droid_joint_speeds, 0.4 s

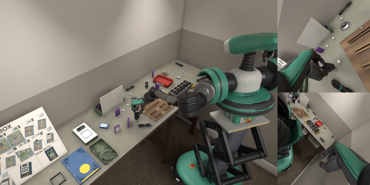R joints 135 122 -70 138 -49 101 166, 211 -330 322, 1 0 -100, 71 71 0, 3, tips 15 34 124, 16 60 125, 6 43 74, -10 40 66, -22 39 60. L joints 75 137 -94 135 43 -49 59, 221 578 71, -18 20 -96, -76 -65 1, 6, tips 15 -32 124, 16 -62 125, 6 -44 68, -10 -40 59, -21 -40 54. Torso joints 220. Base. Camera -658 815 964, 76 -21 -62, -27 -96 0

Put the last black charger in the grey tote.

[0.00, 0.00, 0.00, 0.00, 0.00, 0.00, 0.00, 0.97, 0.000, 0.000, 0.000, 0.000, 0.000, 0.000, 0.000, 0.000, 0.000, 0.000, 0.000, 0.000, 0.000, 0.000, 0.000, -0.03, 0.06, 0.13, 0.03, 0.15, -0.02, -0.09, 1.00, 0.000, 0.000, 0.000, 0.000, 0.000, 0.000, 0.000, 0.000, -0.006, 0.000, -0.002, -0.003, -0.001, -0.002, -0.004, 0.000, 0.000, 0.000, 0.000]
